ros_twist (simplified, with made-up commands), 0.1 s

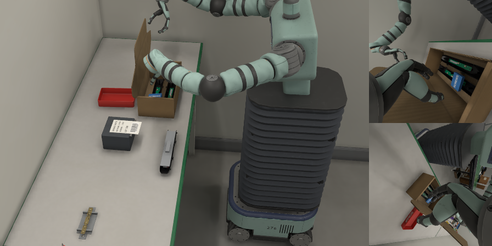R 626 -206 230, 60 43 -68, -80 41 -44, 51, tips 13 8 105, 18 72 106, 4 72 105. L 579 112 161, 35 -16 -92, 24 97 -8, 49, tips 13 -9 105, 18 -70 105, 3 -70 105. Base. Camera 280 1711 1270, 8 -76 -64, -99 -11 0

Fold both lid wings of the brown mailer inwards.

right_twist: {linear: {x: 0.000, y: 0.000, z: 0.000}, angular: {x: 0.00, y: 0.00, z: 0.00}}
right_gripper: {position: 0.052}
right_thumb: {thumb_x: 0.000, thumb_y: 0.000, thumb_z: 0.000}
right_index: {index_x: 0.000, index_y: 0.000, index_z: 0.000}
right_middle: {middle_x: 0.000, middle_y: 0.000, middle_z: 0.000}
left_twist: {linear: {x: 0.025, y: 0.151, z: 0.095}, angular: {x: -0.18, y: -0.19, z: -0.61}}
left_gripper: {position: 0.049}
left_thumb: {thumb_x: 0.000, thumb_y: 0.000, thumb_z: 0.000}
left_index: {index_x: 0.000, index_y: 0.000, index_z: 0.000}
left_middle: {middle_x: 0.000, middle_y: 0.000, middle_z: 0.000}
cmd_vel: {linear: {x: 0.000, y: 0.000}, angular: {z: 0.00}}
